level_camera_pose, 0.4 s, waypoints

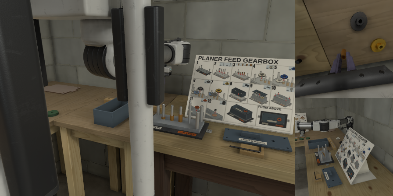R 75 337 1245, 1 100 1, -91 0 42, 16. Base. Camera 399, 0 31 95, 100 1 0
R519584561501600501409500542016 B500500500

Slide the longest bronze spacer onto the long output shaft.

R528572523500600500409500542000
